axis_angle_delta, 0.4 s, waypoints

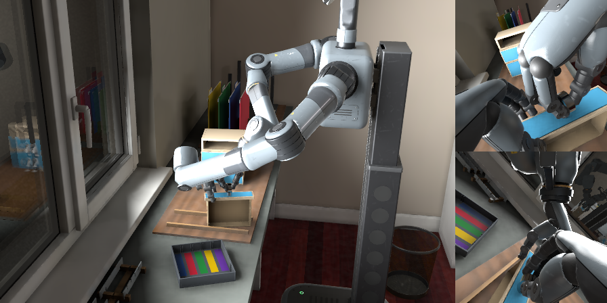R 401 245 165, 0 0 -100, 95 31 0, 6, tips 16 35 123, 24 58 124, 6 57 124, -13 40 66. L 460 253 131, -34 -10 -94, -26 97 -1, 35, tips 17 -20 124, 26 -72 124, 6 -71 124, -14 -43 57. Base. Camera 99 1905 967, 17 -91 -37, -98 -18 1

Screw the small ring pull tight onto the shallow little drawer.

right position: 0.0 0.0 0.0; gripper: 0.0; thumb: 0.4 2.6 -1.2; index: -0.1 -1.5 -0.6; middle: 0.0 -1.4 -0.7; ring: 0.0 0.0 -0.5
left position: 0.0 0.0 0.0; gripper: 2.0; thumb: 0.4 -3.8 -1.3; index: -0.1 1.7 -0.5; middle: -0.1 1.8 -0.7; ring: 0.0 0.0 0.0
base: 0.0 0.0 0.0
